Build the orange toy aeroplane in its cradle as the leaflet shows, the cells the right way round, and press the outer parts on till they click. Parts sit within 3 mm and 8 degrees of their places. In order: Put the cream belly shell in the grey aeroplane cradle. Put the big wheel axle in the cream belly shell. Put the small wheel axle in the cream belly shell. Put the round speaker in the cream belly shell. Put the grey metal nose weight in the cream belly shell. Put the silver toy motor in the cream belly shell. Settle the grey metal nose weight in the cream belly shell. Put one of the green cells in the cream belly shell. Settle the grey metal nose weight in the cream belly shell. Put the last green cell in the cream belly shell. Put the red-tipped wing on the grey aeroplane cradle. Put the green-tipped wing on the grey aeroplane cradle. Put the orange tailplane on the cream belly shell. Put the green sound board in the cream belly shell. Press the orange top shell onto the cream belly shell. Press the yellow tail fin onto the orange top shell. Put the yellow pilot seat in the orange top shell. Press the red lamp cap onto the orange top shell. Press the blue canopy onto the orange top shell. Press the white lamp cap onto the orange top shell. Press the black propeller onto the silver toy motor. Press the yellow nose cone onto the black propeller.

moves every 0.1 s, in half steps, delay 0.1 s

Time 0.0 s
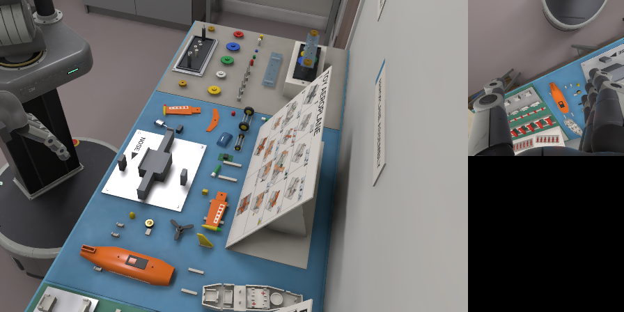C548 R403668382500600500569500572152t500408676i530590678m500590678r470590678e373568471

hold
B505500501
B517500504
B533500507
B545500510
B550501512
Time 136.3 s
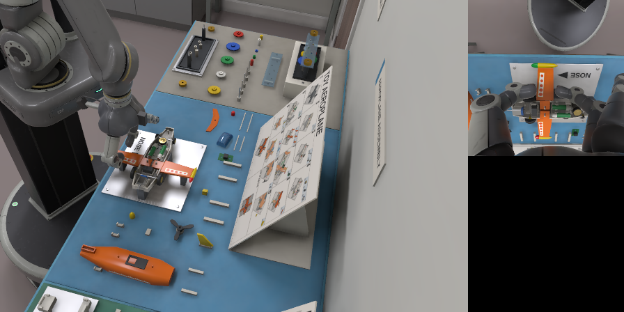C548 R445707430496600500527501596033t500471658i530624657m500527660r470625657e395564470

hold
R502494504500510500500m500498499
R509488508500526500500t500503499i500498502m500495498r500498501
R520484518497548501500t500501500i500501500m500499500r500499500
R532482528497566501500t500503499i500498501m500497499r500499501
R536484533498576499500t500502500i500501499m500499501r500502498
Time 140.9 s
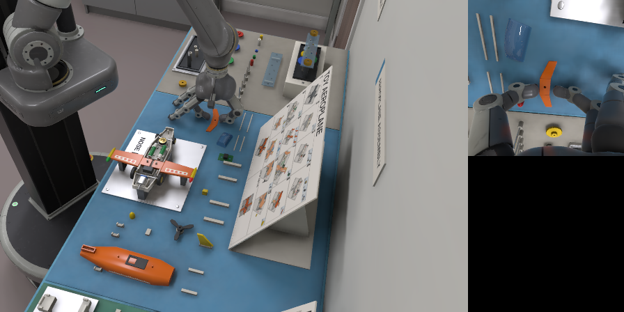C548 R500724481500600500401500516025t500475658i530622659m500523660r470625657e437581499

hold
Rt500505500i500503497m500495500
hold
Rm500495500
Rt500504500m500495500
Rm500495500
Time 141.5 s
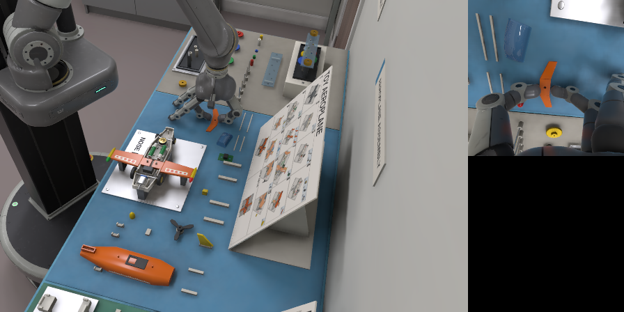C548 R500724481500600500401500516016t500479658i530621660m500518660r470625657e437581499

Rt500503500m500495500
Rt500499499m500499499
Rt500501498i500502498m500496497r500497503
Rt500503497i500497502m500494496r500493506
Ri500493505
R500494500t500505498i500492506m500493497r500492506
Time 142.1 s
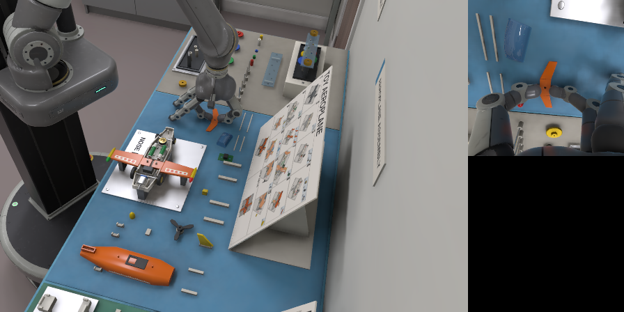C548 R500724481500600500401500516013t500479658i530619662m500515660r470623659e437581499

R500484500i500493505r500492506
R501470498498488499500i500495503r500492506
R499454497498468499500i500499501r500492505
R495444497500444500500i500502499r500492505
R492440495500424500500r500492505
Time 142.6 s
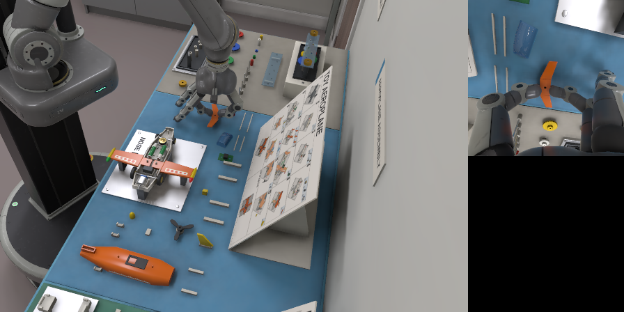C548 R500717481500600500400500505012t500480658i530605672m500515660r470611668e432578497

R491442492500414500500r500492505
R489448491500412500500r500492504
R486454488499412502500
R483458486501410503500
R481464485501410503500r500496502
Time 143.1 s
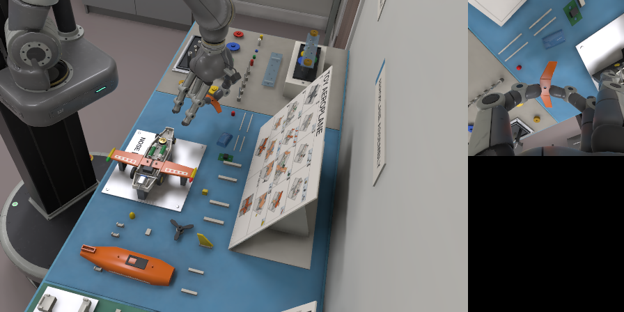C548 R497702479501600500427500431012t500480658i530608670m500515660r470599675e420571487

R480468482500410500500
R480470482500410500500
R479474481499410502500
R477478480499410502500
R475482479499410502500
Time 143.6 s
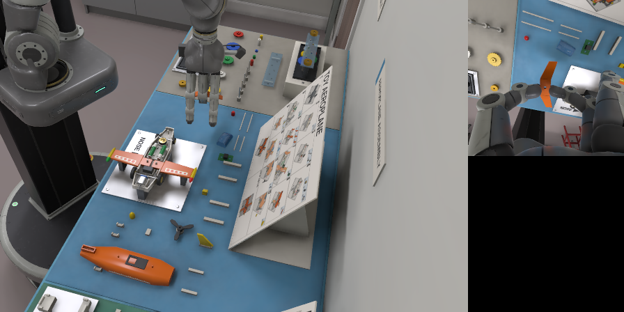C548 R491693473501600500515500401012t500480658i530608670m500515660r470595677e409566480

R474484478499410502500
R474488478502408501500
R474492478502408501500
R472494477499410502500
R473498475499410502500
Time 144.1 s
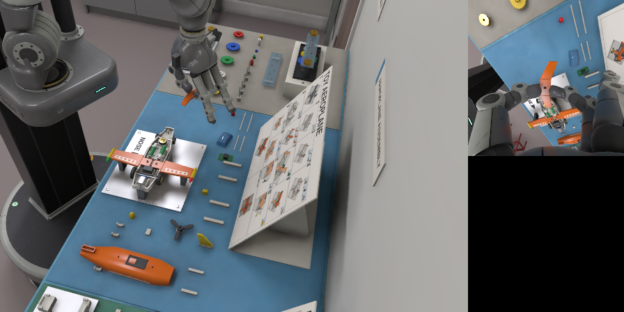C548 R485689468501600501581500442012t500480658i530608670m500515660r470595677e402565477

R473504475499410502500
R471508474499410502500
R472512477500410500500
R472518477500410500500
R472524477499412502500
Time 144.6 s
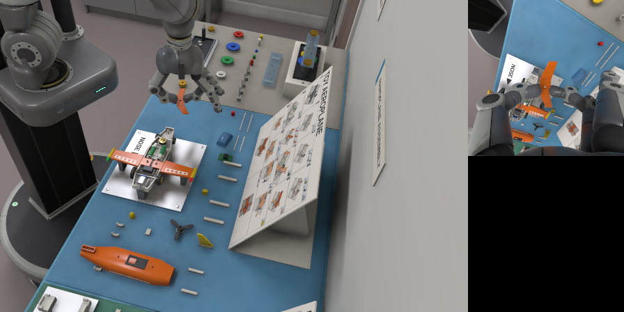C548 R477691461500600500597500525012t500480658i530608670m500515660r470595677e397564475

R475530479499412502500
R479538481500412500500
R482542484500420500500
R486544488498432499500
R493540493498452499500
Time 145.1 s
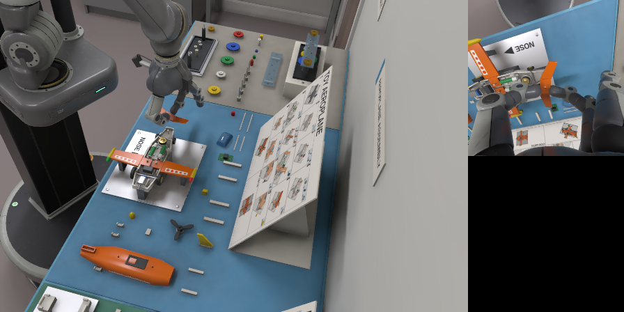C548 R470701456500600500541500591012t500480658i530608670m500515660r470595677e401565474

R497532498500476500500
R498520499500492500500
R498508499
hold
hold
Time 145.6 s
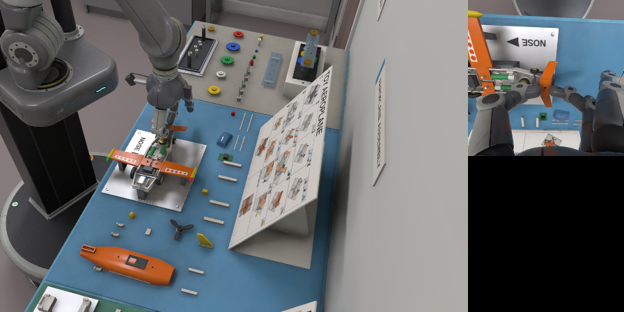C548 R469707455500600500525500597012t500480658i530608670m500515660r470595677e405566474

R500504500500498500500
R499510497503498499500
R501510498
R500508500e510502507
R501506503
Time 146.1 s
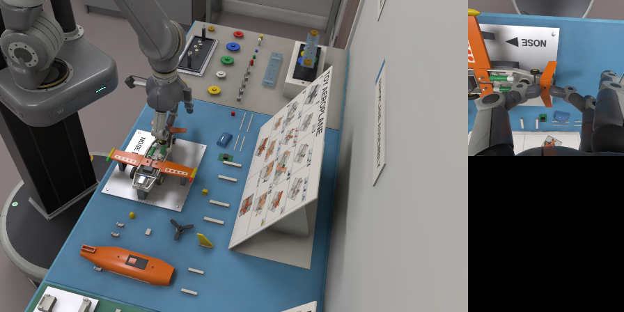C548 R469709455500600501524499597012t500480658i530608670m500515660r470595677e407566474

R501506503
R500506500
R500506500500498500500
hold
R498502499
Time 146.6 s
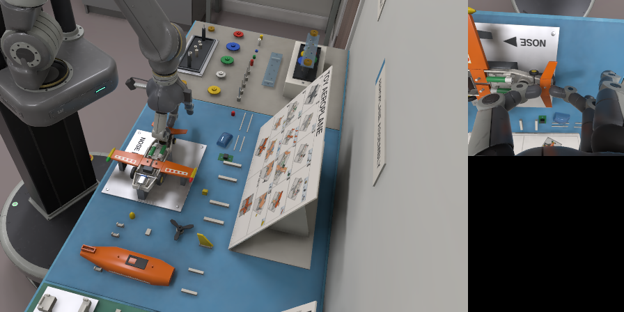C548 R469710455500600501523499597012t500480658i530608670m500515660r470595677e408566475

hold
hold
hold
Rt500502499m500496498
Rt500499500m500499500
Rt500498500m500502500
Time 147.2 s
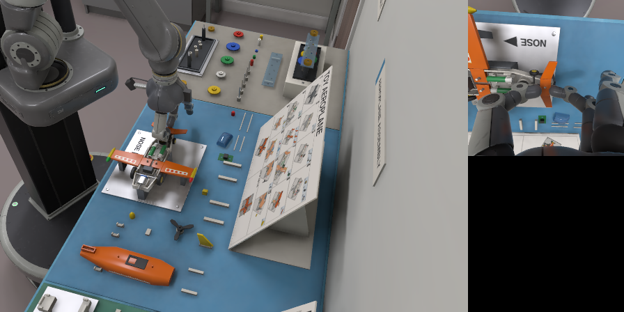C548 R469710455500600501523499597012t500480658i530608670m500516660r470595677e408566475

Rt500497500m500503500
hold
hold
Rt500497501m500501500
hold
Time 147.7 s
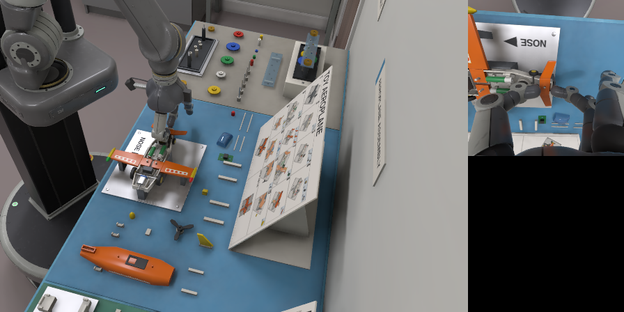C548 R469710455500600501523499597017t500478657i530608670m500518660r470595677e408566475

Rt500497501
hold
R501494498t500497502
R501480498
R500472500500512500500t500500501i500504497m500501500r500507497
R499470502499534502500t500502500i500508494r500517491
R501472503496554502500r500522486
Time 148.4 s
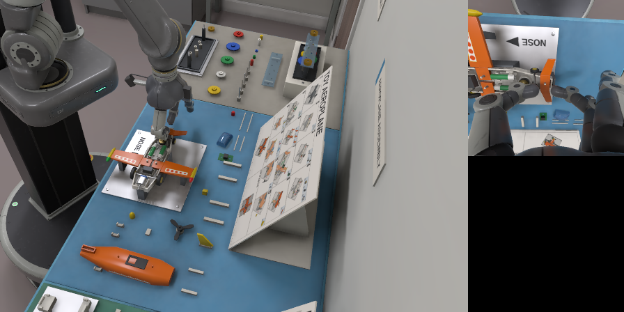C548 R469707455500600501527499596020t500475659i530609670m500519661r470596676e404565475

R507474504496572502500t500502499i500510492r500519487
R512480503496582502500i500510492r500512491
R522486500494586501500r500509493
R526492500493588500500t500501500r500506495
R529496500493588500500i500502498
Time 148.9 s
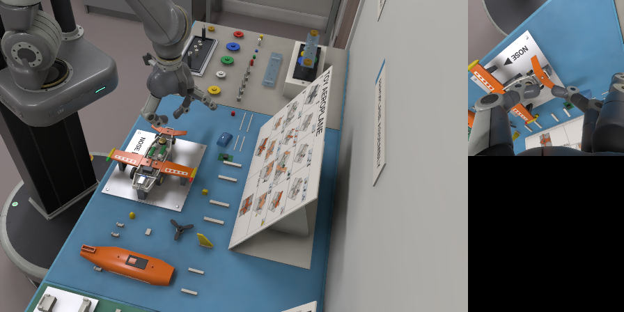C548 R472701455498600497582503557019t500478658i530622659m500520661r470620661e402565475

R530500498493590500500
R531500496492590497500r500501499
R531500496491590496500
R530502498491590496500
R529504495490590493500e533510522
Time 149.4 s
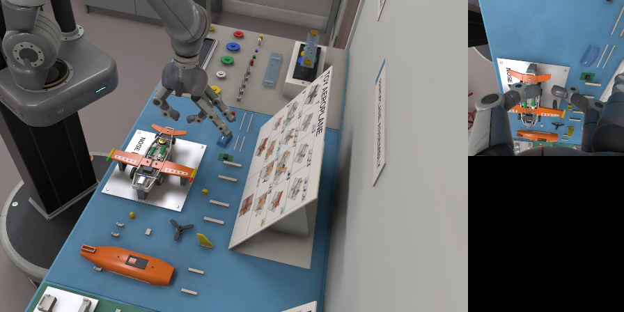C548 R481700454494600492594503466018t500478658i530624657m500520661r470624657e413567478

R529504495490590493500
R530504498488590492500
R530506494488590492500
R530506494489590491500
R529506495488590490500
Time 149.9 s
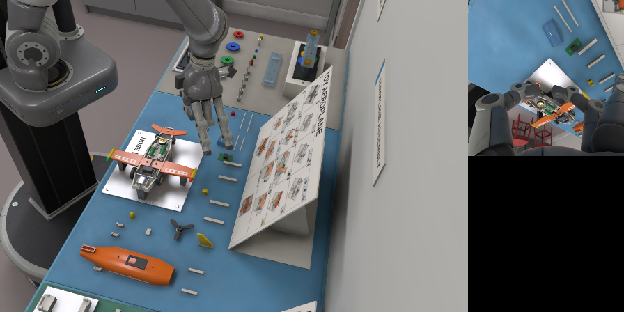C548 R488701453492599488541493409018t500478658i530624657m500520661r470625657e421570483

R529506495485588490500
R532508495485588490500
R532510495486588488500
R532510492485588486500e538530544
R532510492484588485500
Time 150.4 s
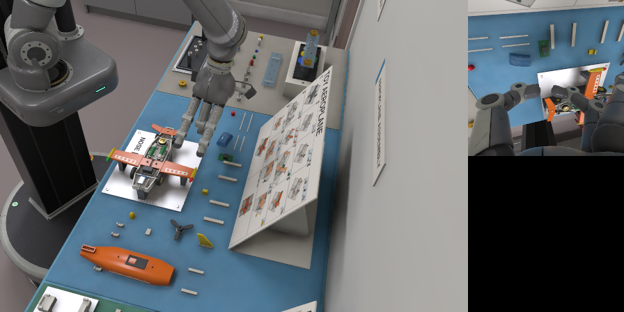C548 R498704451488598483449480416018t500478658i530624657m500520661r470625657e433578494

R533514493483588486500
R533518490484588485500
R534520489484586485500
R531524489484580485500
R527528489485568486500
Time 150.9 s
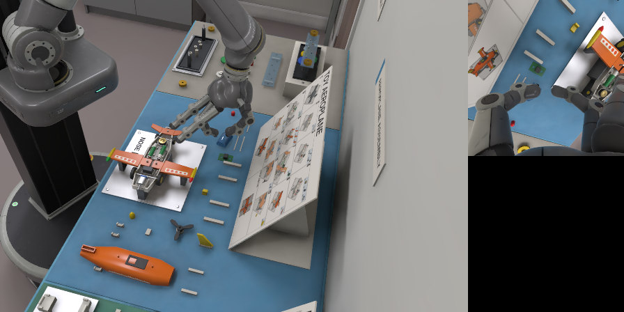C548 R506707449486597479404482479018t500478658i530624657m500520661r470625657e443588505

R517528489489550488500
R507524490493530493500
R502518494498512496500
R499508497
R498502499500500500500
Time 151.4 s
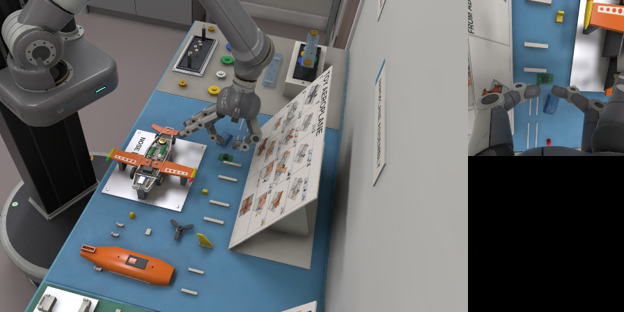C548 R510714446485596477403490522018t500478658i530624657m500520661r470625657e451597511

hold
hold
R497514498
R493526496
R494530494
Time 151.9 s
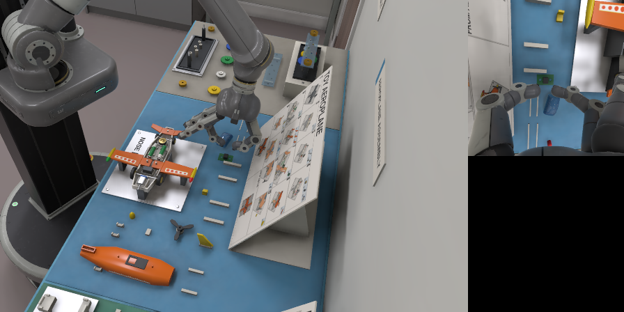C548 R510716446485596477403490522018t500478658i530624657m500520661r470625657e452598511

R496526495500502500500
R496518495
R498512496
R498506499
hold
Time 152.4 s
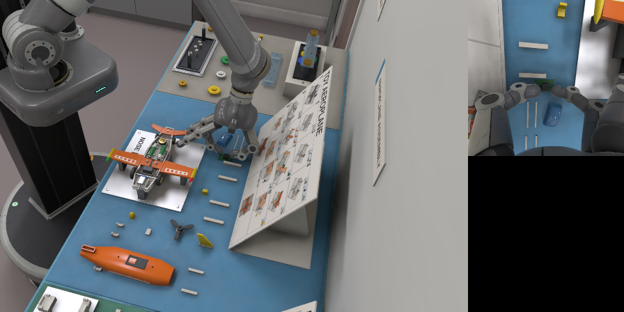C548 R509722445485596477403490523018t500478658i530624657m500520661r470625657e454601511

hold
Rt500504500m500495500
Rt500505500m500494500
hold
Rt500504500m500494499
Rt500503500m500494500
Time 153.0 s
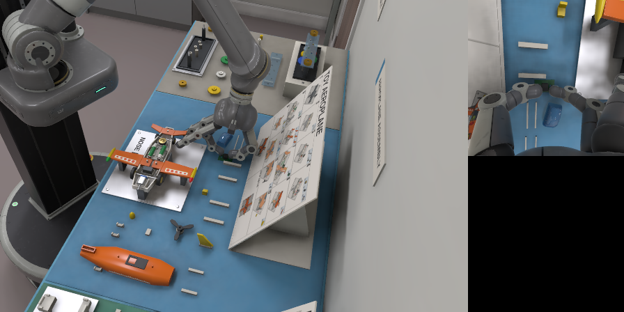C548 R509722445485596477403490523009t500482658i530624657m500514661r470625657e454601511

Rt500504500
Rt500499500m500499500
Rt500501498i500499501m500497497r500499501
Rt500502497i500494505m500495496r500494505
Ri500493506r500493506
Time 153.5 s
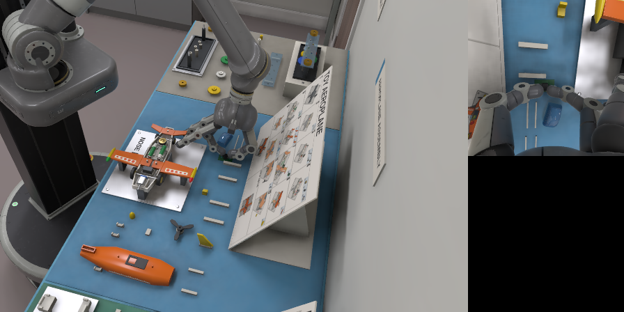C548 R509722445485596477403490523005t500483658i530623658m500511660r470623658e454601511

R500498500t500504498i500492506m500494497r500493506
R500490500t500505498i500492506m500493497r500492506
R499478502i500492506r500492506
R499464509i500492505m500492496r500492506
R499452516t500505497i500492505r500492505
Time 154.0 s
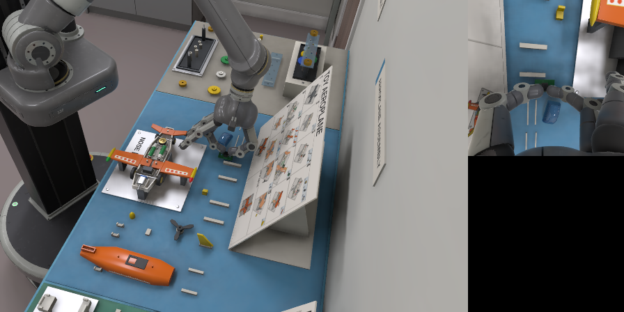C548 R509719445485596477403490523005t500483658i530612667m500511660r470613667e453600511

R486440515i500492505r500492505
R463436505i500492505r500495503
R434448483500502500500i500492505r500494503
R413466462500504500500
R401484447501504503500
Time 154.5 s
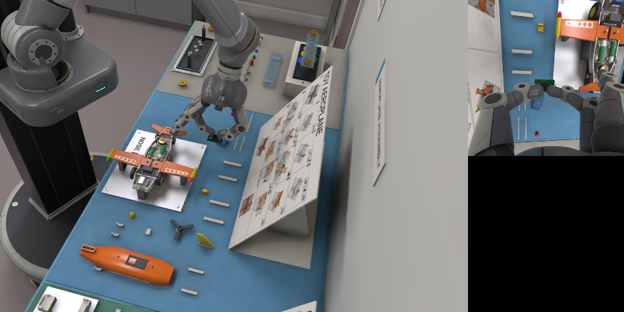C548 R498704445486596477403491523005t500483658i530600674m500511660r470603673e441589512

R394496443501504503500i500498501r500495502
R392500446
R395500453499502502500r500495502e451464468
R410502458
R430502464499502502500
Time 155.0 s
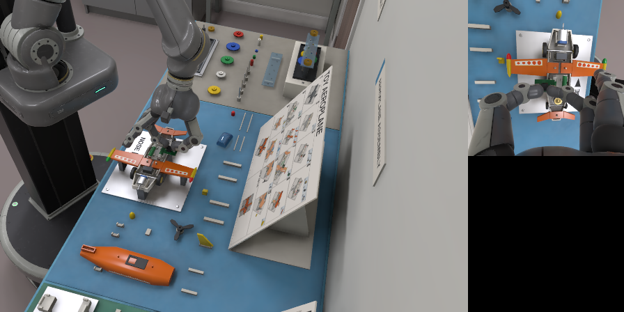C548 R468703430485596478404491525005t500483658i530598675m500511660r470596676e425575502

R457506474
R480512482t500505498i500499500m500493496
R494510491t500504498m500494497
Rt500503499i500500499m500496498r500502499
Ri500505497r500506497
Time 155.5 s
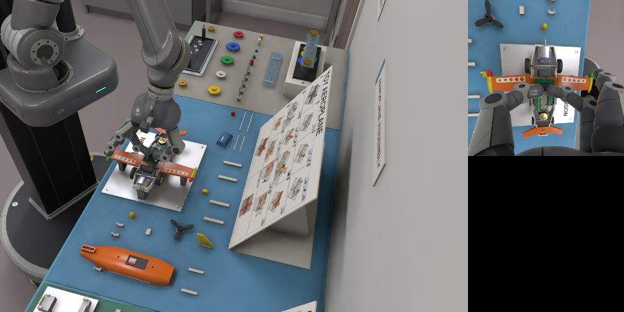C548 R462705426484596478404490526005t500483658i530597676m500511660r470595676e425575499

Ri500507496r500509496
Ri500508496r500509496
hold
R499502497498498499500
R499504497498496496500i500502499r500502499
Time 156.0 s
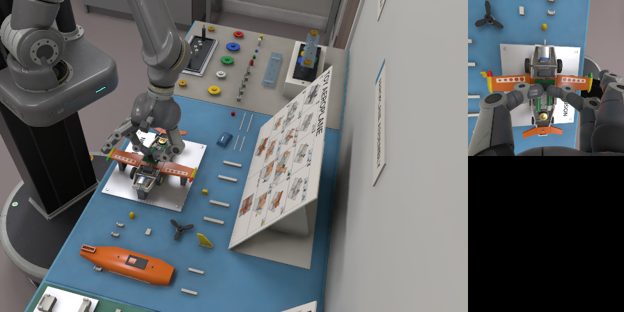C548 R462705426484596477404490526005t500483659i530605671m500511660r470606671e425575500

R500506500499498494500
R500506500
R500506500
R500508500i500501499r500501499
R498510499
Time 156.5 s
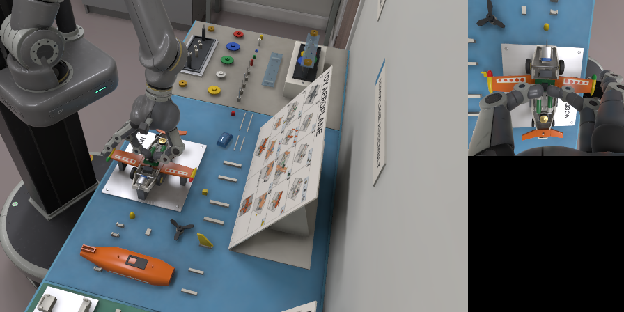C548 R462707425487596476403493525005t500484658i530606670m500511660r470607670e425575499

R500510500
R500508500
hold
R498502499
Rr500498501
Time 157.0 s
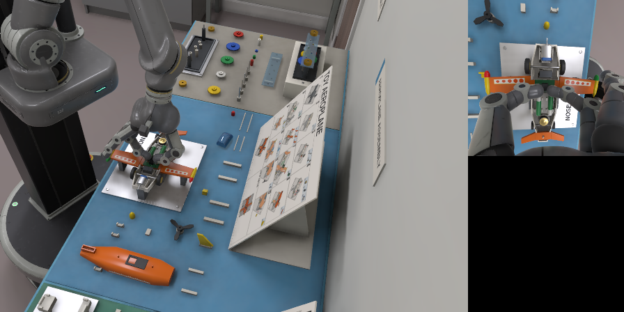C548 R462708425487596476403493525005t500484658i530607670m500511661r470608669e426575499

Rt500503498i500499501m500495497
Ri500497502m500494497r500496502
Rt500504498i500494504m500493496r500494503
Rt500502499i500498501m500497498r500498501
Rt500500501i500502498m500500501r500502499
Rt500498500m500502500r500504498
